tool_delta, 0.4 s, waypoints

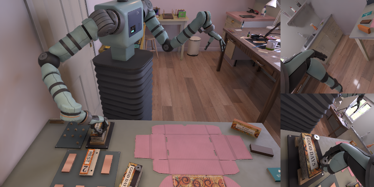R -211 619 592, 0 100 0, 85 0 52, 16, tips 13 25 104, 20 55 105, 5 53 104. L 457 403 1065, 0 100 0, -92 0 40, 81, tips 13 10 103, 18 -89 104, 3 -90 105. Base. Camera 1519, -1 57 82, 100 3 0

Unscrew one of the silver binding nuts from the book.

R500501500501501404485t501512496i499492498m500495499 L499500500500500500500 B500500500
